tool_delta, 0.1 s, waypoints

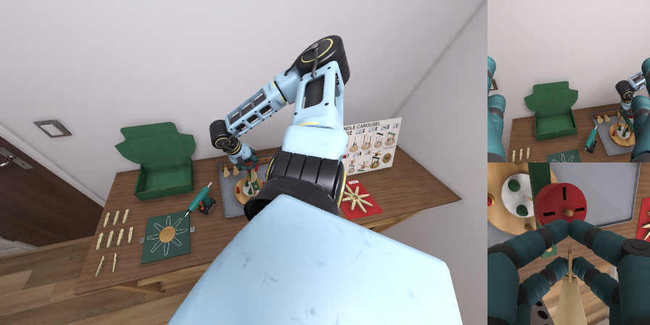R 26 517 441, 43 88 22, 87 -47 16, 0, tips 19 -6 130, 19 7 130, -19 9 131, -19 -7 131. L -325 -32 -61, -2 7 100, 100 1 1, 112, tips 19 66 131, 19 -66 131, -19 -66 131, -19 66 131. Base. Head -63 49. Camera 798, 0 76 65, 100 0 0

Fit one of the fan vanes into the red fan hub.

R521496510496501495501t500502499i500496499m500496498r500504498 L500500500500500500500 B500500500 E501499
